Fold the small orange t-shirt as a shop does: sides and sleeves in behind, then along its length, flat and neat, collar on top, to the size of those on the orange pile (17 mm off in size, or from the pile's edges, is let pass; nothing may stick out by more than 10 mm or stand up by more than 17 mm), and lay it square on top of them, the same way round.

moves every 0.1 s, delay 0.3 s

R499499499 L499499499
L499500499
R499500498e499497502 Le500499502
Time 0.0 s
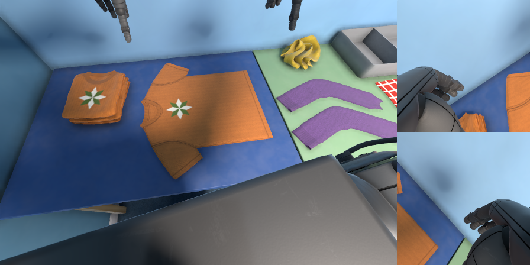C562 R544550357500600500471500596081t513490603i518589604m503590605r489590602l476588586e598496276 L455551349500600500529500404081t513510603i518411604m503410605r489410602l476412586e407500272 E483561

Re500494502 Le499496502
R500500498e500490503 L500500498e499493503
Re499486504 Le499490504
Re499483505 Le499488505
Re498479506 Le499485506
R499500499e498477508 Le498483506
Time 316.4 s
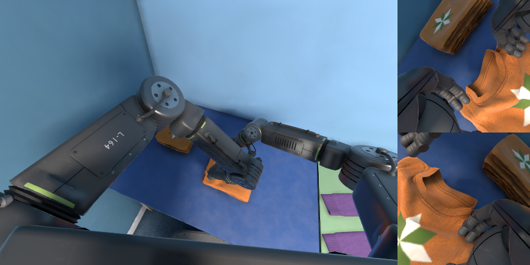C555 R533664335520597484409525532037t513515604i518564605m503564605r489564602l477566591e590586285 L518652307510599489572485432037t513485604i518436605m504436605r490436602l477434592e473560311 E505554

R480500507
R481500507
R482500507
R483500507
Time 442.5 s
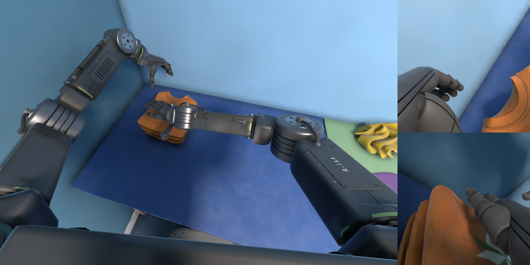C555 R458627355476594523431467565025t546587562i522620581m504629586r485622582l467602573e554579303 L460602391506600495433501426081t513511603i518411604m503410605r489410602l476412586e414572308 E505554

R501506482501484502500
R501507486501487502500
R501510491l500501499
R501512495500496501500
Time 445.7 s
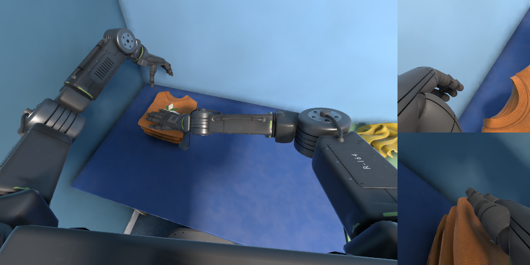C555 R466628344468593518419463545026t546587562i522620581m504630584r486620584l466605570e567574302 L459602391506600495433501426081t513511603i518411604m503410605r489410602l476412586e414572308 E505554

R524505489
R517507492
R509511495
R504515497
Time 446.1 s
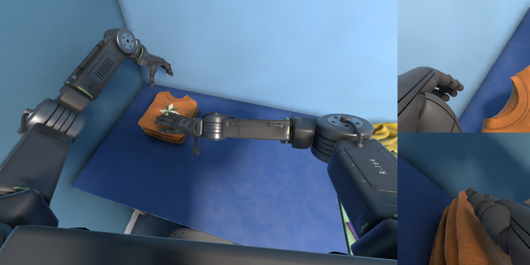C555 R475629340468593518419463545025t546587562i522621581m504629585r486619585l466605570e576576299 L459602391506600495433501426081t513511603i518411604m503410605r489410602l476412586e414572308 E505554

R502518498
R500519498
R500515499
hold
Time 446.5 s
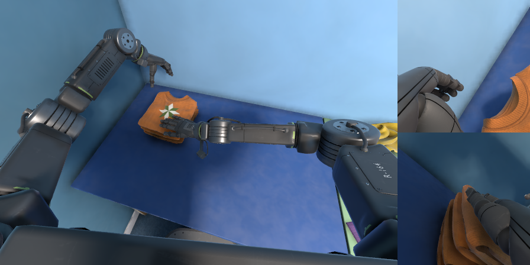C555 R477633339468593518419463545025t546587562i522621581m504629585r486620585l466605570e578578297 L459602391506600495433501425081t513511603i518411604m503410605r489410602l476412586e414572308 E505554

R501504499r499503497
Rr499503496
Rr499502496
Rm500499501
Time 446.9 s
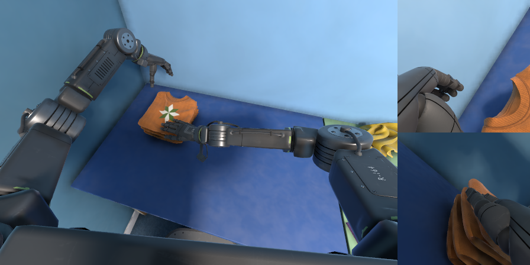C555 R477637339468593518419463545025t546587562i522621581m504629585r486621583l466605570e577581296 L459602391506600495433501426081t513511603i518411604m503410605r489410602l476412586e414572308 E505554

Rr499499499
Rr500499502l501499501
Rr500498503
Ri500499501m500499501l501499501
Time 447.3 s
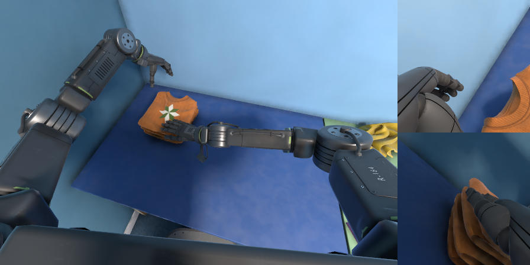C555 R477637339468593518419463545025t546587562i522621581m504629585r485623579l466605570e577581296 L459602391506600495433501426081t513511603i518411604m503410605r489410602l476412586e414572308 E505554

Rr500499501l500498502
Rl500498502
Rm500499501
Rr500500501
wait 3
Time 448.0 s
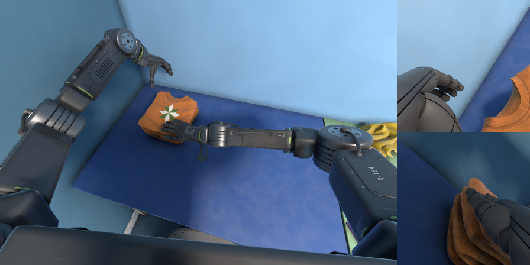C555 R477637339468593518419463545025t546587562i522620581m504629585r485622581l467603572e577581296 L459602391506600495433501426081t513511603i518411604m503410605r489410602l476412586e414572308 E505554

Rm500499502r501500500
hold
hold
Rr500499500
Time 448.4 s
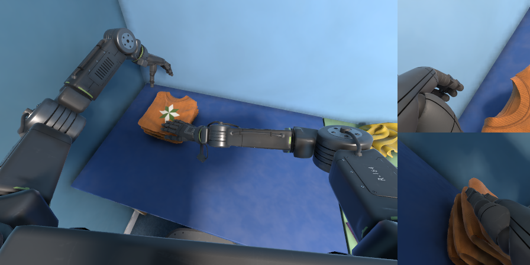C555 R477637339468593518419463545025t546587562i522620581m504629585r485622582l467603572e577581296 L459602391506600495433501426081t513511603i518411604m503410605r489410602l476412586e414572308 E505554

Rm500499501
Rm500499500r499499501
hold
Ri500501500
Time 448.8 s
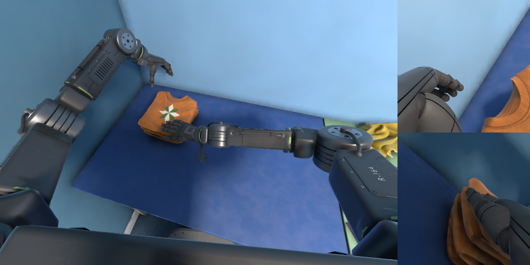C555 R477637339468593518419463545025t546587562i522620581m504629586r486622581l467603572e577581296 L459602391506600495433501426081t513511603i518411604m503410605r489410602l476412586e414572308 E505554

hold
Rl500500501
hold
Ri500499501
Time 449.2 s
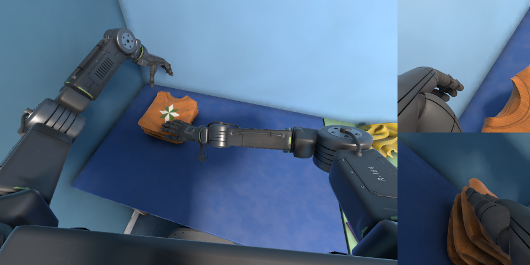C555 R477637339468593518419463545025t546587562i522621581m504629585r485622582l467603572e577581296 L459602391506600495433501426081t513511603i518411604m503410605r489410602l476412586e414572308 E505554

Rm499500501l500499500
hold
hold
Rl500499500
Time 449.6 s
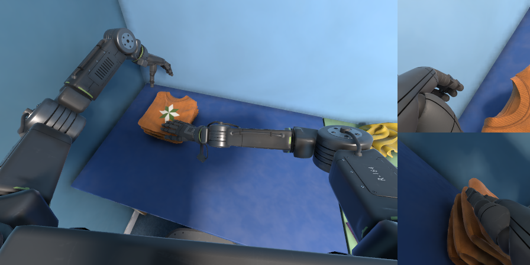C555 R477637339468593518419463545025t546587562i522621581m504629585r485622582l467603572e577581296 L459602391506600495433501426081t513511603i518411604m503410605r489410602l476412586e414572308 E505554

hold
Rm500499500l499502496
Rl500500499
Rl499502495
Rr500499500l500500498
Rl500502495
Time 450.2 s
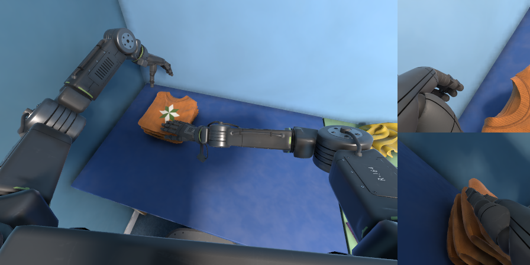C555 R477637339468593518419463545025t546587562i522621581m503629586r485622582l467602573e577581296 L459602391506600495433501426081t513511603i518411604m503410605r489410602l476412586e414572309 E505554

Rl500501497
Rr499500500l500502498
Rr499499501l499502499
Rl500499503
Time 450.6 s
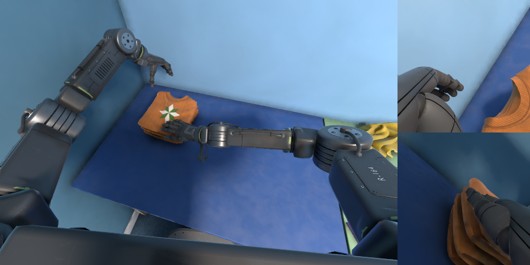C555 R477637339468593518419463545025t546587562i522621581m503629585r485621582l466604569e577581296 L459602391506600495433501426081t513511603i518411604m503410605r489410602l476412586e414572308 E505554

Ri500499500r500500501
Rr500500501
Rm501500501
Rl500499501
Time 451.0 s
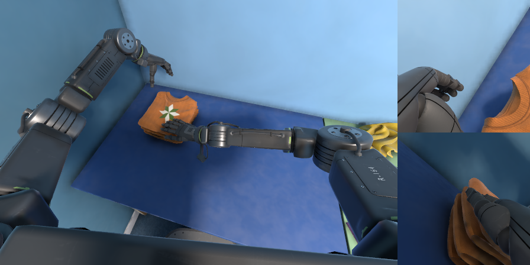C555 R477637339468593518419463545025t546587562i522621581m503629585r485621582l466605569e577581296 L459602391506600495433501426081t513511603i518411604m503410605r489410602l476412586e414572308 E505554

hold
Ri500499501l500499501
Rm500499501
hold
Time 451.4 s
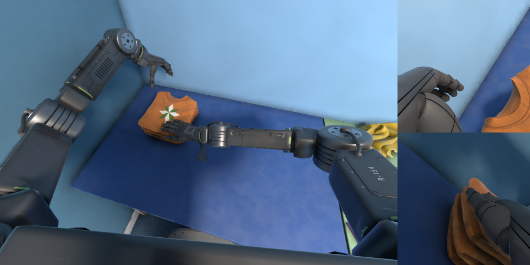C555 R477637339468593518419463545025t546587562i522620581m504629585r485622582l466603571e577581296 L459602391506600495433501426081t513511603i518411604m503410605r489410602l476412586e414572308 E505554

R500498499i500499502m500499501l500500501
R500493499
R500488499i500500501
R500483499i500501500l501500500
R500481499i500501499m500500499l500501499
R501481499
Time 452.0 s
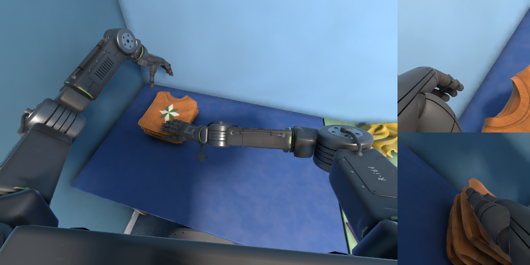C555 R477636339468593518419463545024t546587562i522619583m504628586r485621582l466603572e577580296 L459602391506600495433501426081t513511603i518411604m503410605r489410602l476412586e414572308 E505554

R501482501500502500500m500501499r500500499
R501483504499507499500
R501484508499512498500
R501486512498516498500r500501500e495505500
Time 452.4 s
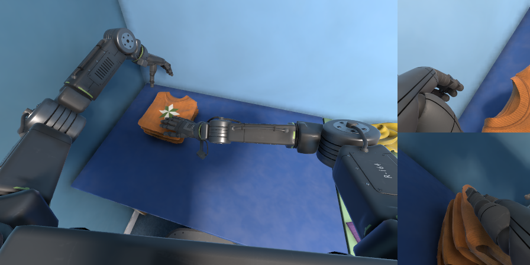C555 R477630339468593518419463545025t546587562i522620582m504628585r485621582l467604571e578576298 L459602391506600495433501426081t513511603i518411604m503410605r489410602l476412586e414572308 E505554

R501488514498518498500
R501490515499517498500
R501492514499516498500
R502494514499514498500r500501499
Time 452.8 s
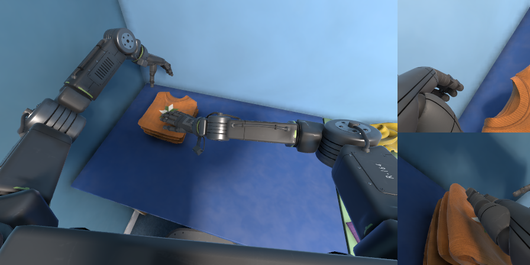C555 R478626343473594520425466557025t546587562i522620582m504629585r485622581l466604571e577578297 L459602391506600495433501426081t513511603i518411604m503410605r489410602l476412586e414572308 E505554

R501495513499513499500r500501498
R501496512500511499500
R501497510500509499500
Rr500501499
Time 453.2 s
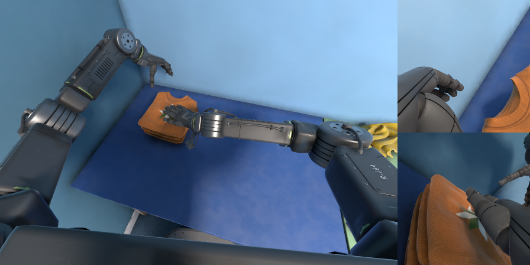C555 R478624347478595523435468569025t546587562i522620582m504629585r485623581l466604571e574579298 L459602391506600495433501426081t513511603i518411604m503410605r489410602l476412586e414572308 E505554

Rr500501499
Rr500501498
Rr500502498
hold
